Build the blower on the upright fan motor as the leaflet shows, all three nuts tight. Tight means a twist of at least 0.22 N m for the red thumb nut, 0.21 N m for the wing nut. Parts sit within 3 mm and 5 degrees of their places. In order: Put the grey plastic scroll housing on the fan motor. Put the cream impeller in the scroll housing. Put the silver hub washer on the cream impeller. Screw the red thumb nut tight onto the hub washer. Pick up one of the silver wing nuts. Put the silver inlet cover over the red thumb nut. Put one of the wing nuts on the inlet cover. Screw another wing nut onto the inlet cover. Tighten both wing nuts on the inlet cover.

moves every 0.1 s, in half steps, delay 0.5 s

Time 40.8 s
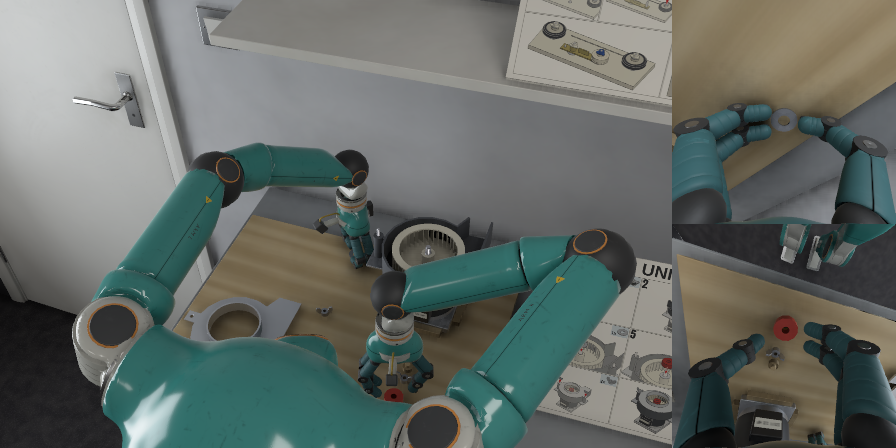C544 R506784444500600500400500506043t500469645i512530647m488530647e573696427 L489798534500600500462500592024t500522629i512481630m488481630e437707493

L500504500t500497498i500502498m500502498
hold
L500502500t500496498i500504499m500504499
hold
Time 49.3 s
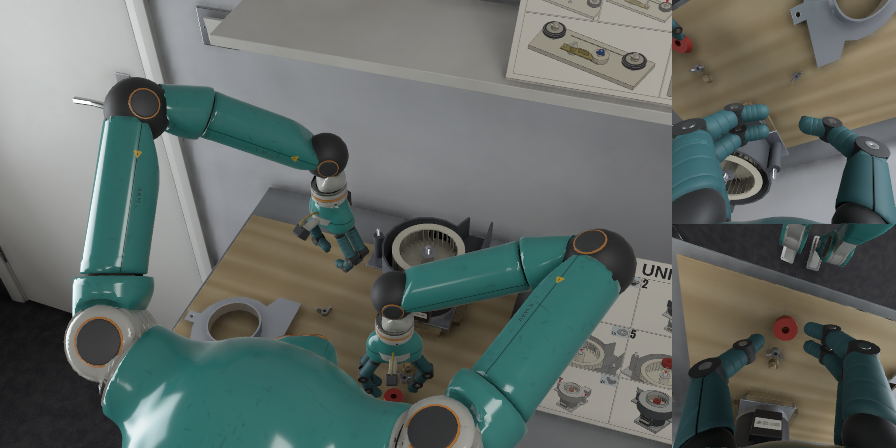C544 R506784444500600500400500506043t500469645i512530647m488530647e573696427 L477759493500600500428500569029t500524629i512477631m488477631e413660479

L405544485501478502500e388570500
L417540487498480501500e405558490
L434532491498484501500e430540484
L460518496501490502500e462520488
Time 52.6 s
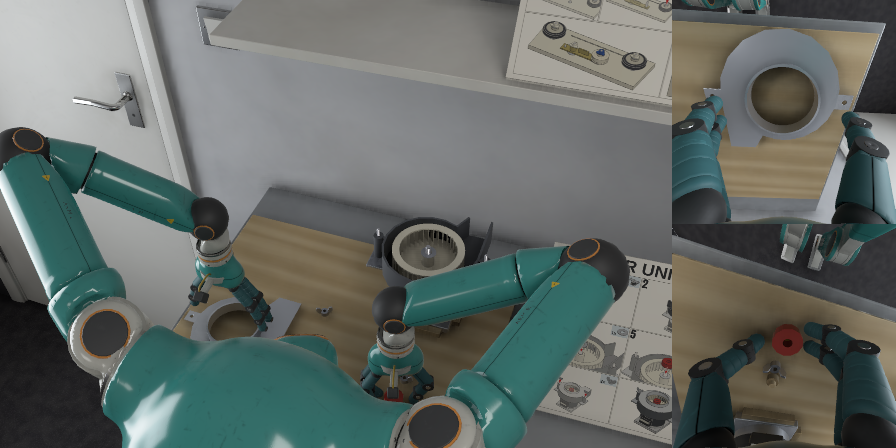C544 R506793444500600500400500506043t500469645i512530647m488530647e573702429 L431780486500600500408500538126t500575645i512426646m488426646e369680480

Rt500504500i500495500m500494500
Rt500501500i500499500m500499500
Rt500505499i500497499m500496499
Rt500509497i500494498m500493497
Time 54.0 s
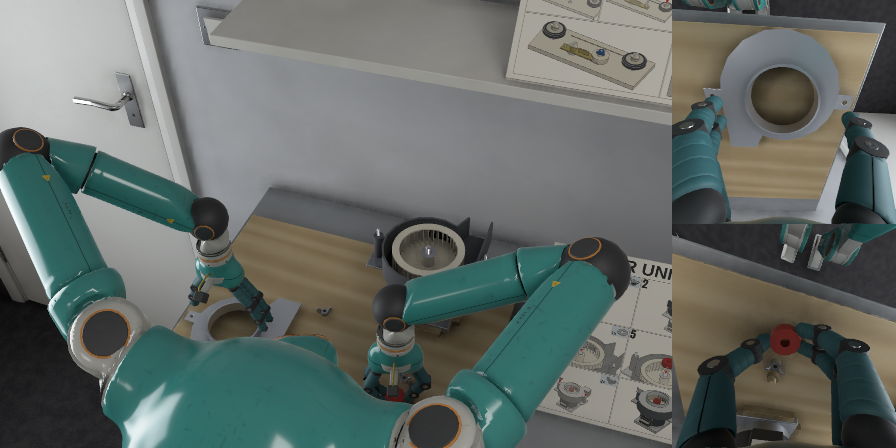C544 R506790444500600500400500506025t500478645i512520646m488521647e573700429 L431780486500600500408500538126t500575645i512426646m488426646e369680480

R501496502500498500500
R503478512500484500500
R506454522500468500500 Lt500495500i500505500m500505500
R510432532499454498500 Lt500494500i500506500m500506500
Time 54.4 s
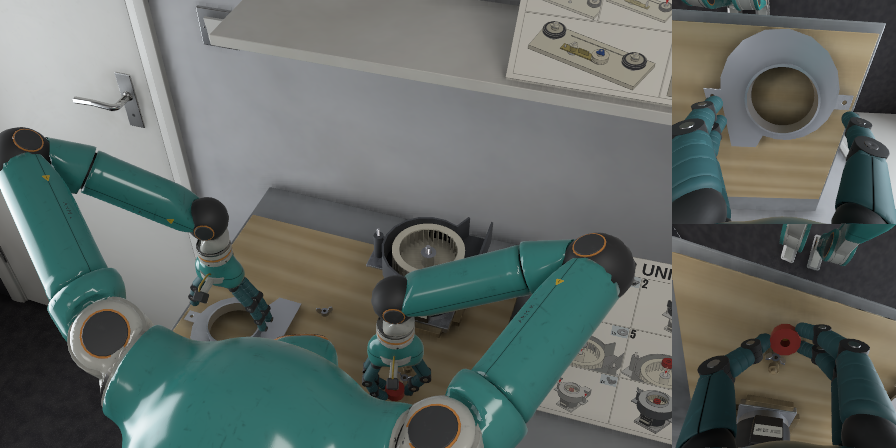C544 R506786444500600500400500506025t500478645i512520646m488521647e573698428 L431780486500600500408500538126t500575645i512426646m488426646e369680480

R514418538499444498500 Li500506500
R514408543499436498500e501452478 Lt500498500i500501500m500501500
R515408545499434498500e498456480 Lt500496501i500503501m500503501
R517416551499434498500 Lt500498500i500502500m500502500
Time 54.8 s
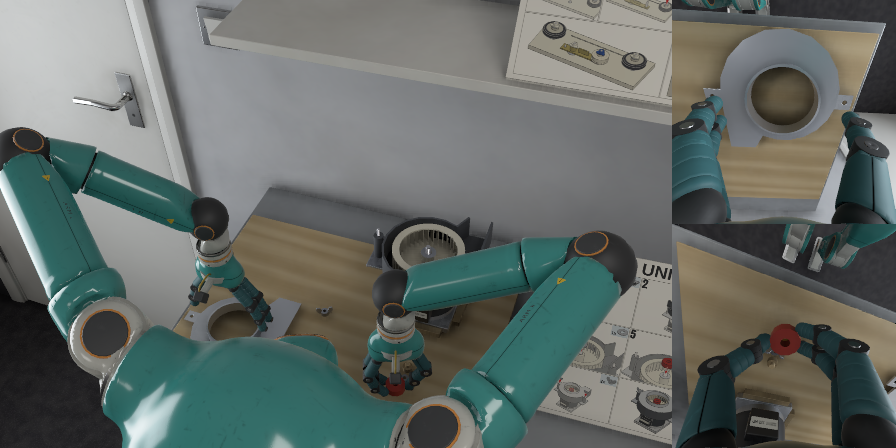C544 R507781446500600500400500494025t500478645i512520646m488521647e574695426 L431780486500600500408500538126t500574645i512427646m488427646e369680480

R519430559499432498500 Lt500499501i500503501m500503501
R523454573499432498500 Lt500496501i500505501m500505501
R527474584499434498500 Lt500499500i500501500m500501500
R531492594499434498500e481518530 Lt500496501i500503501m500503501
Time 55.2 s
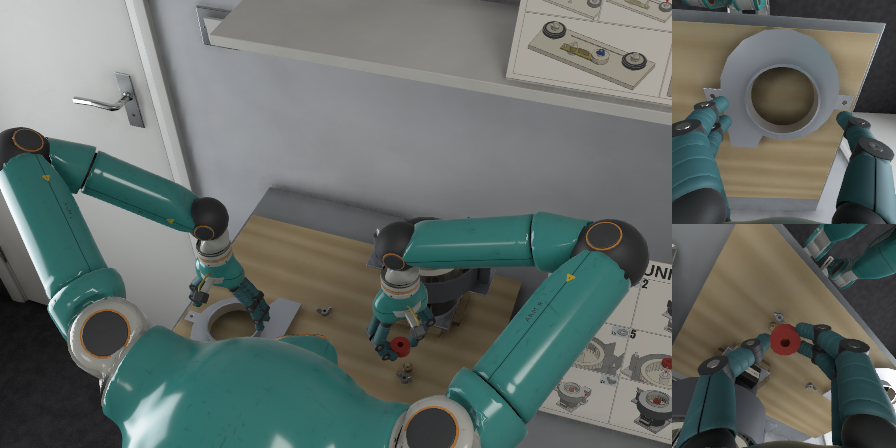C544 R510762455501600499413501451025t500478645i512520646m488521647e574685422 L431780486500600500408500538119t500568646i512432647m488432647e369680480

R531500598499432498500e475522536 Lt500502499i500497499m500498499
R531504598499434498500e470526539
R531504594500438500500e466526537
R527504579500448500500e466522532
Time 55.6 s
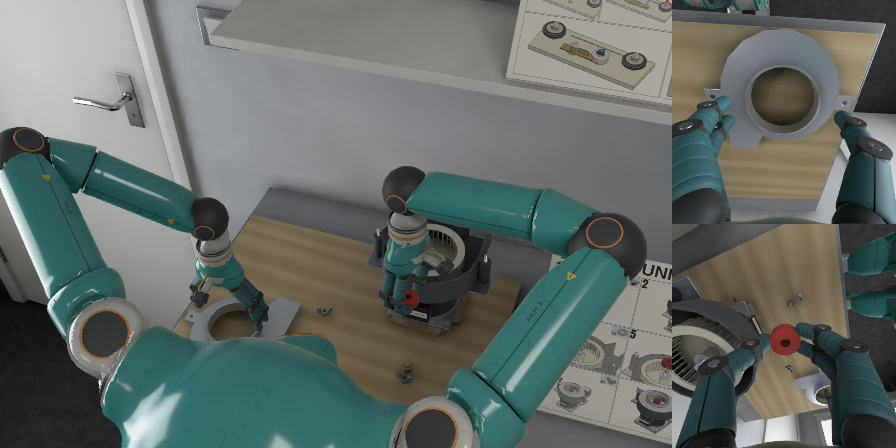C544 R514751470502600498447500415025t500478645i512520646m488521647e572685424 L431780486500600500408500538111t500565647i512437647m488436648e370680480

R520506560499460498500e470516528
R511506533501476497500
R503500512
hold
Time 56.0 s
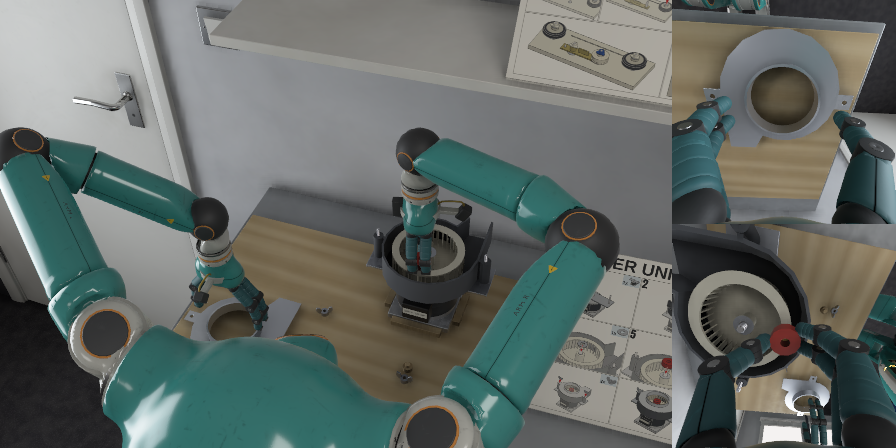C544 R521751491503600498493498400025t500478645i512520646m488521647e565690432 L431780486500600500408500538115t500566646i512434647m488435647e369680480

hold
hold
hold
R501502502
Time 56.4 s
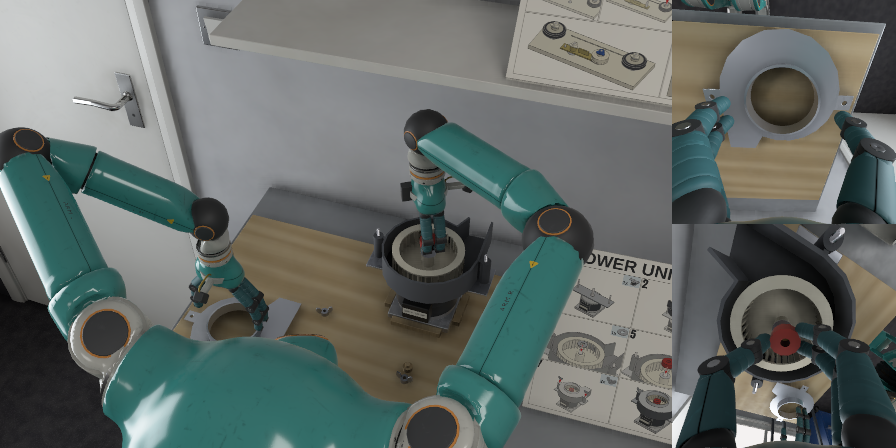C544 R524751500504600498512497401025t500478645i512520646m488521647e561693436 L431780486500600500408500538116t500567646i512434647m488434647e369680480

R503502501
R503504501
R500506500
R496508500
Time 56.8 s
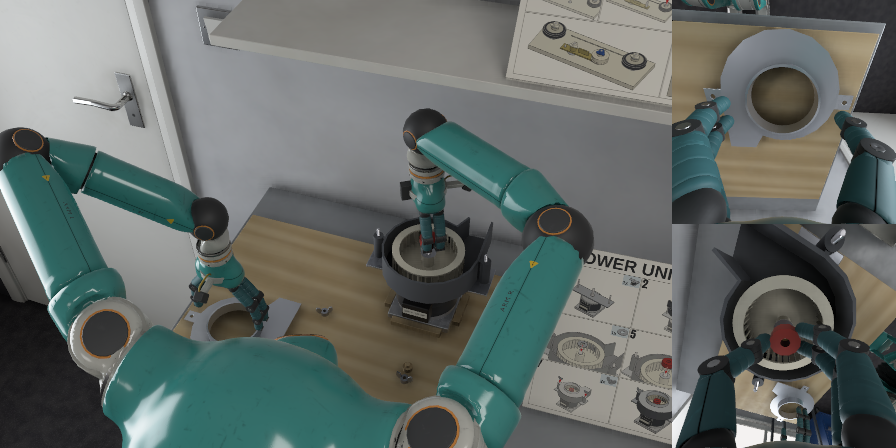C544 R524751500504600498512498401025t500478645i512520646m488521647e561692436 L431780486500600500408500538116t500567646i512434647m488434647e369680480

R496508500
R497508499
R500508500
R501508502
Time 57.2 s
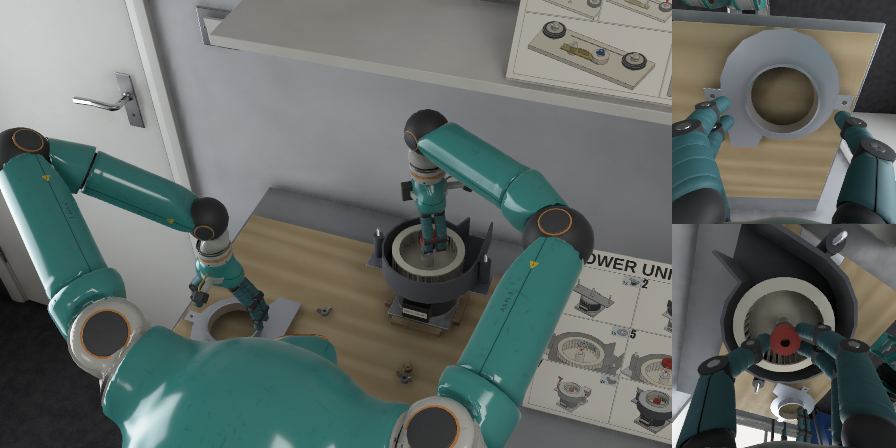C544 R524752500504600498512498401025t500478645i512520646m488521647e561693436 L431780486500600500408500538116t500567646i512434647m488434647e369680480

R501510502
R500508500
R500500500
hold
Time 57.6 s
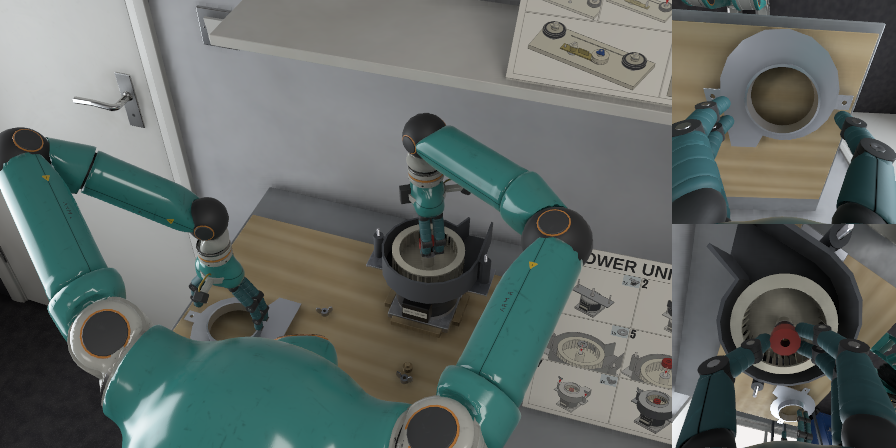C544 R523754500504600498512498401025t500478645i512520646m488521647e561694437 L431780486500600500408500538116t500567646i512434647m488434647e369680480

hold
hold
hold
hold
Rt500510497
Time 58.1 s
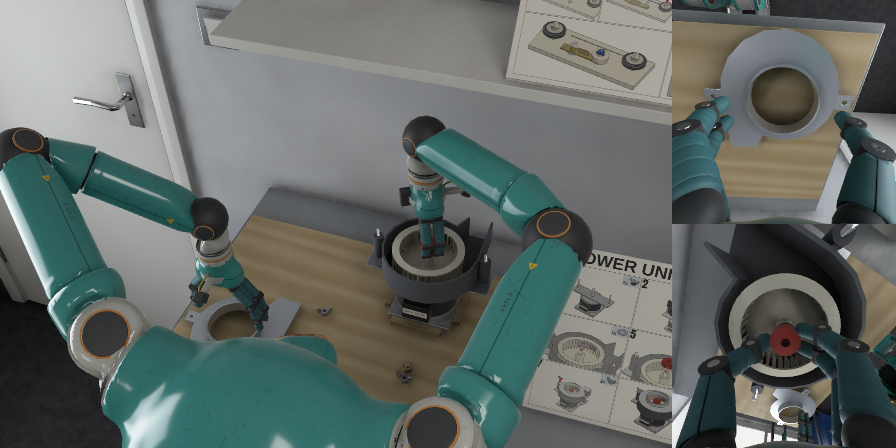C544 R523755500504600498512498401025t500479645i512521647m488521647e561695437 L431780486500600500408500538116t500567646i512434647m488434647e369680480

Rt500505499i500496499m500496499
Rt500499500i500501500m500501500
Rt500498500i500502500m500502500
Rt500497500i500503500m500503500
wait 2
R512496493494500501500i500501500
R531490481484500505500
R535490469481500504500
R525494459482500501500
R503496454488500500500t500506499
R478498455493500500500
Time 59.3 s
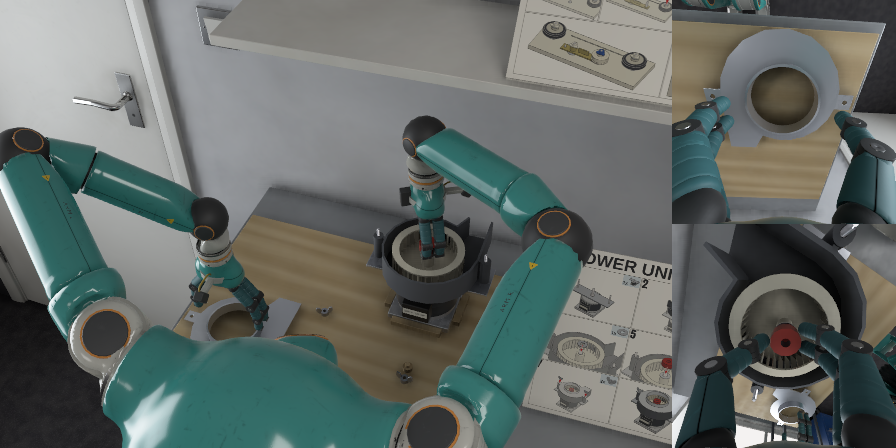C544 R524755500504600498512497401032t500475645i512524647m488524647e561695437 L431780486500600500408500538116t500567646i512434647m488434647e369680480

R458498469t500508498
R445500491e481492511
R451502516
R466502532t500497501
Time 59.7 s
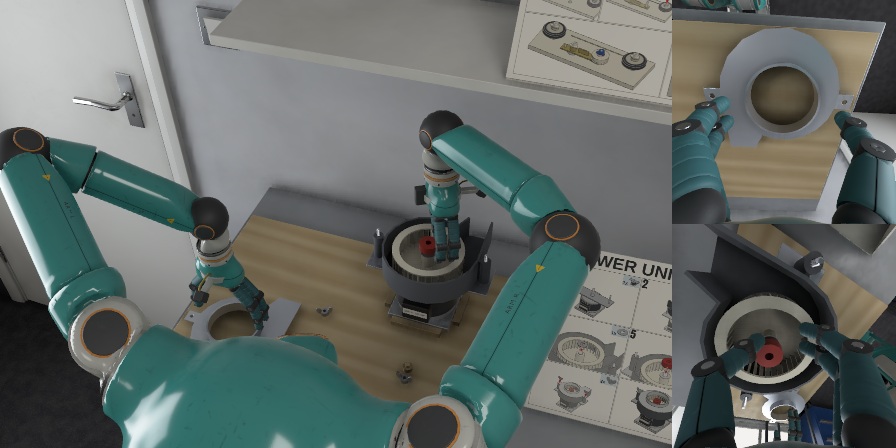C544 R530753493502599486512486402038t500470646i512524647m488524647e565695434 L431780486500600500408500538116t500567646i512434647m488434647e369680480

R490502541t500495502
R513500544t500493502
R533502536t500491502
R553504522t500491502
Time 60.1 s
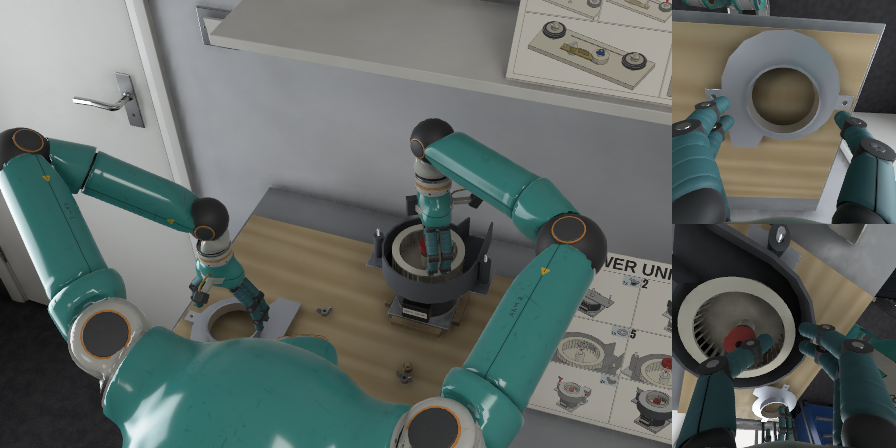C544 R522753488502599484511484402027t500480644i512524647m488524647e562694436 L431780486500600500408500538116t500567646i512434647m488434647e369680480

R557506498t500495501
R548504475
R525500459t500503500e541488471
R502500452t500505500
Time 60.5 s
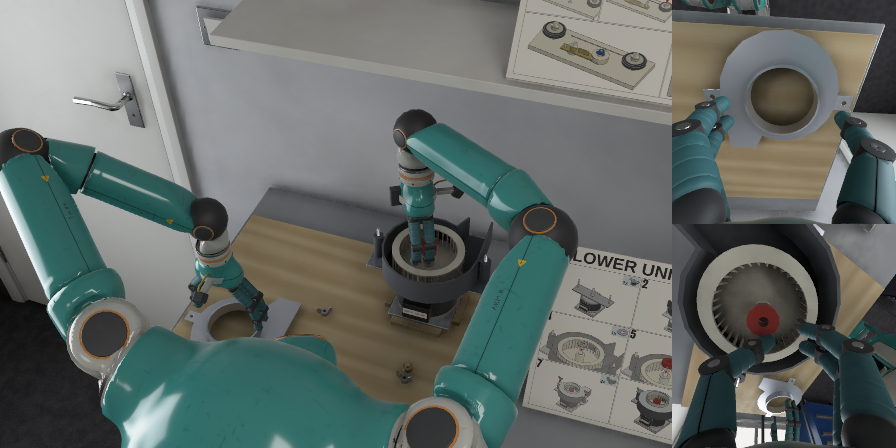C544 R519753496501599484513484402029t500479644i512524647m488524647e556696440 L431780486500600500407500538116t500567646i512434647m488434647e369680480

R478500460t500507499
R457500472t500508499
R445498491t500505499
R448500515
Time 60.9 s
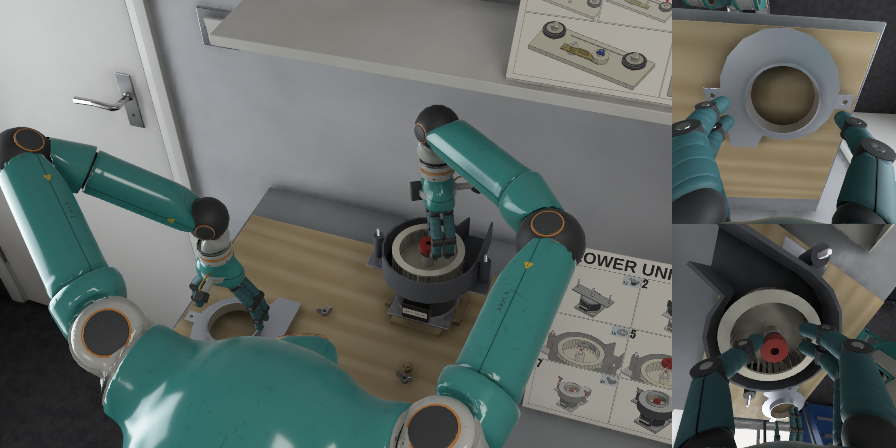C544 R529753495502599484512484402039t500468646i512524647m488524647e563695436 L431780486500600500408500538116t500567646i512434647m488434647e369681480

R466502532
R489504544t500495501
R513502544t500493501
R533502539t500491502e485502507
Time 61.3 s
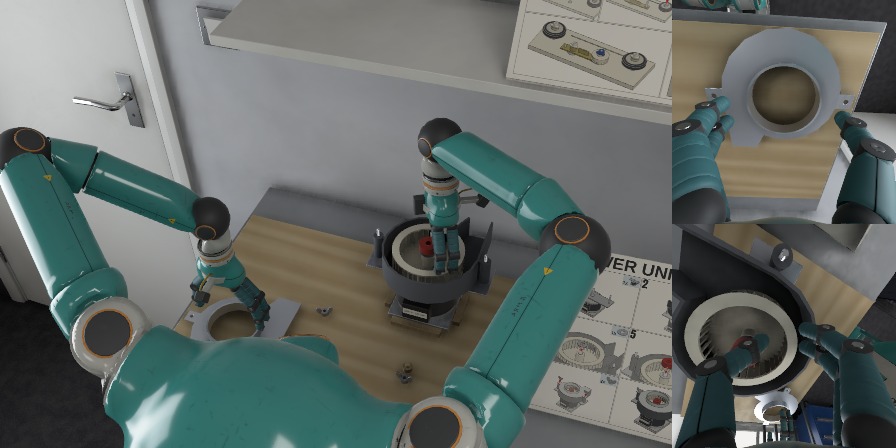C544 R525753488502599484511484402029t500478645i512524647m488524647e564694434 L432780486500600500408500538116t500567646i512434647m488434647e369680480

R552502520t500491502
R557504498t500496501
R547506476
R527502460t500504499
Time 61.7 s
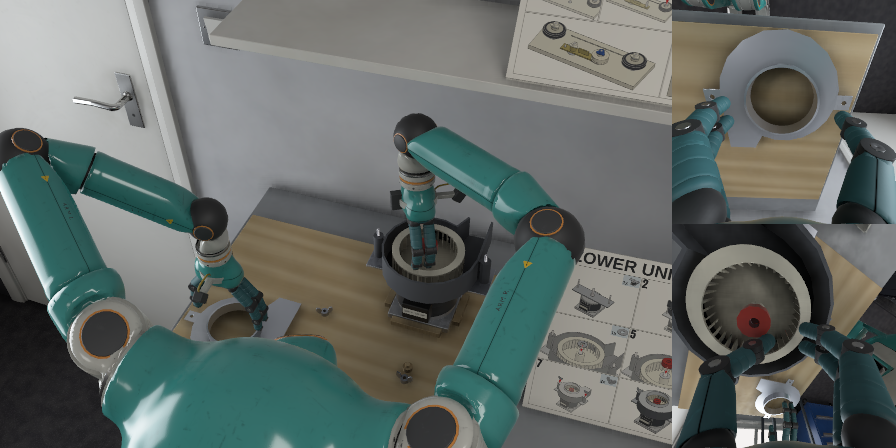C544 R518753494501599483512483402026t500481644i512524647m488524647e557696440 L431780486500600500408500538116t500567646i512434647m488434647e369681480

R501500455t500505499
R479500457t500508499
R457498472t500509499
R441498491t500506499e481492511
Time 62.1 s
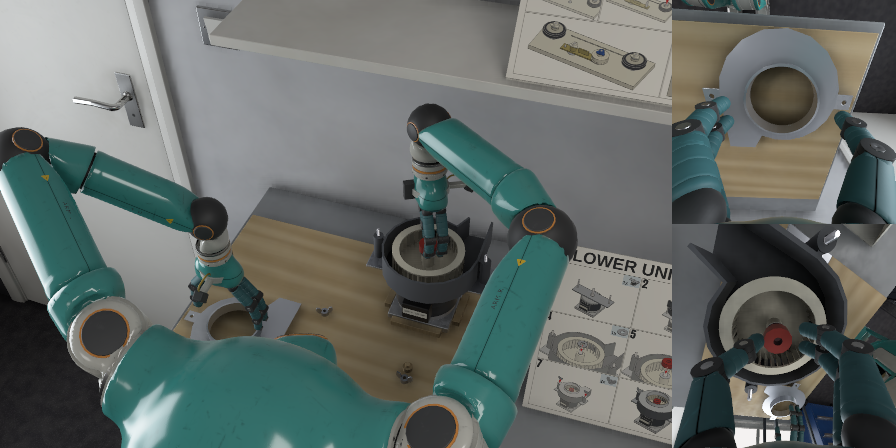C544 R527754497501599484512484402039t500468646i512524647m488524647e560696438 L431780486500600500408500538116t500567646i512434647m488434647e369681480

R448500515e469494521
R467502534
R490502541t500496501
R513502544t500493502
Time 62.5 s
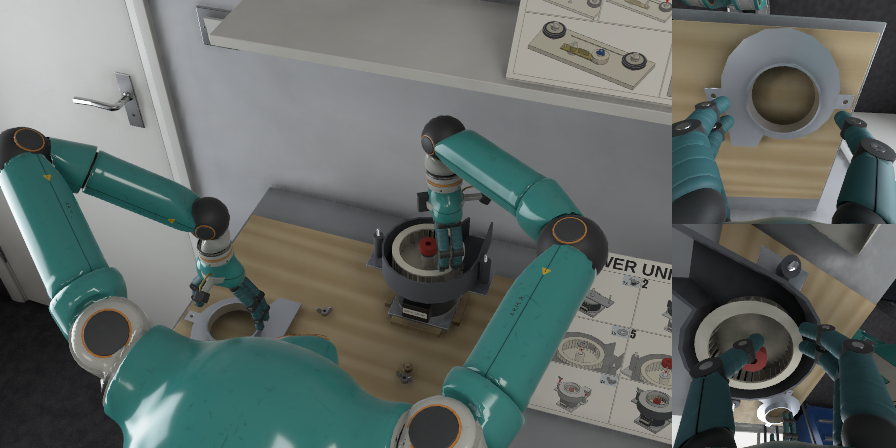C544 R528754489502599484510484402033t500474645i512524647m488524647e566695434 L432780486500600500408500538116t500567646i512434647m488434647e369680480

R533502536t500492502
R553502522t500492502
R557506498t500496501
R548506475
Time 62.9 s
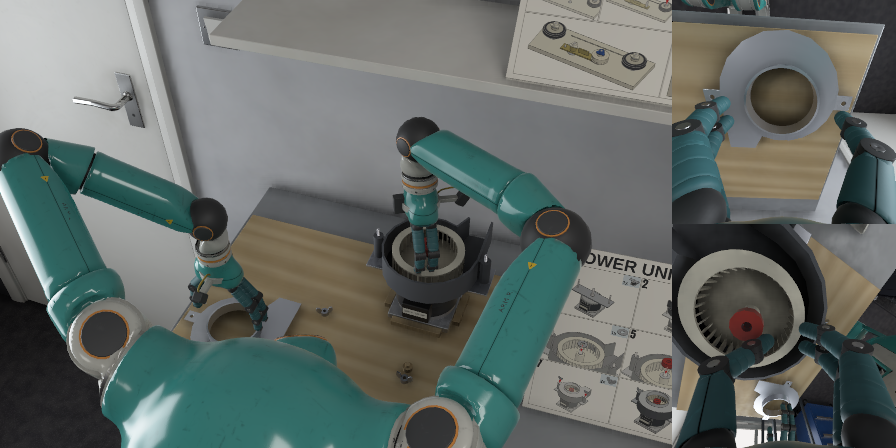C544 R518754492502599484512483402026t500481644i512524647m488524647e558695439 L431780486500600500408500538116t500567646i512434647m488434647e369681480

R527502460t500503500e540490469
R503500451t500505499
R480498459t500507499
R456500470t500508498
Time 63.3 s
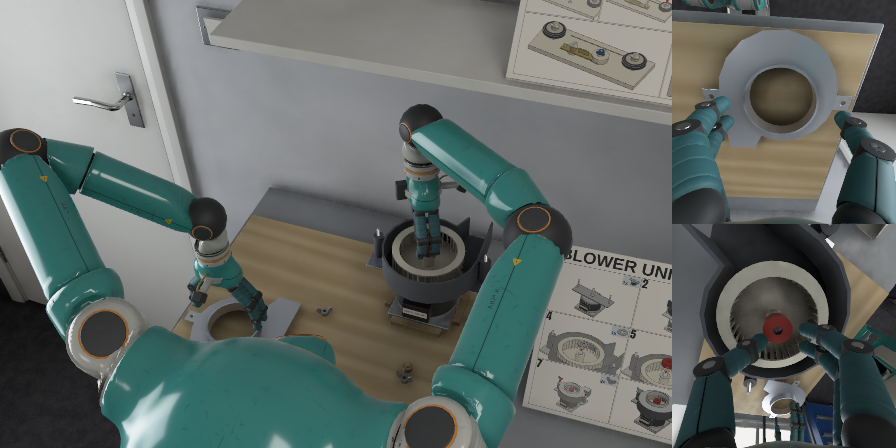C544 R524754498501599484512484402037t500470646i512524647m488524647e558696439 L431780486500600500408500538116t500567646i512434647m488434647e369681480

R444498492t500506499
R448500515
R468504531505498501500t500497501
R490504541515500502500t500495501
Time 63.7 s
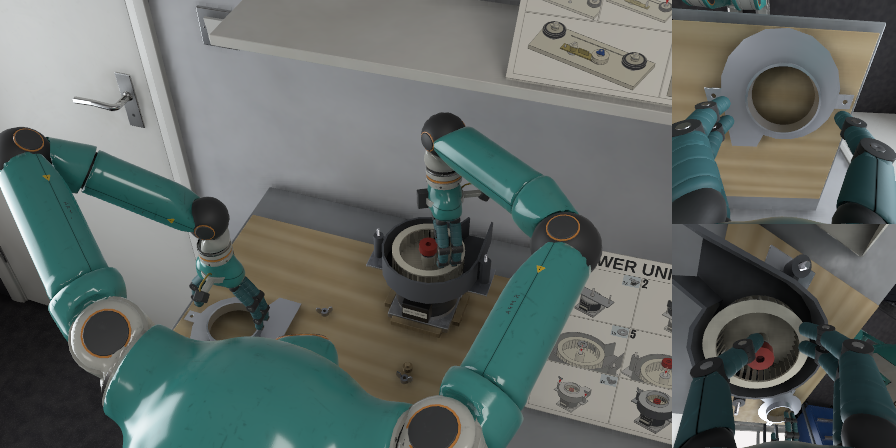C544 R530754491502599484511484402038t500470646i512524647m488524647e566695434 L431780486500600500408500538116t500567646i512434647m488434647e370680480

R512504539520500502500t500493502e508496493
R533506531522500501500t500492502
R539508526517502501500t500493502
R526512519t500497500
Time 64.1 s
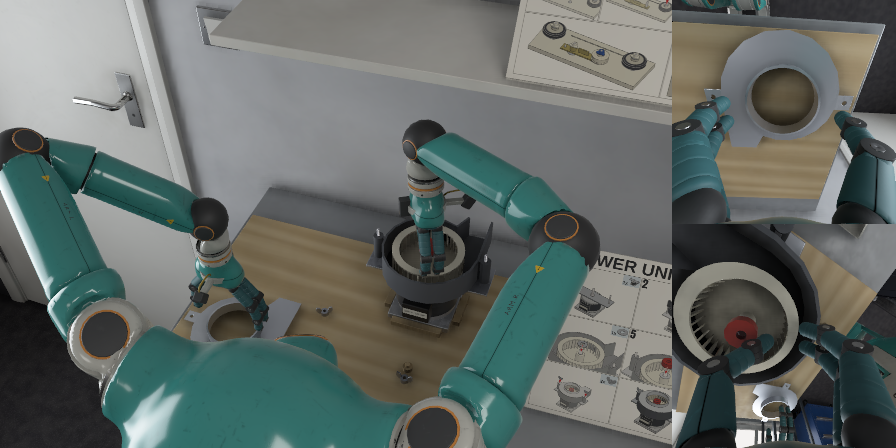C544 R519754490502599484512484402027t500480644i512524647m488524647e561695437 L431780486500600500408500538116t500567646i512434647m488434647e369680480

R510508513
Rt500502500
R498500501t500503500
hold
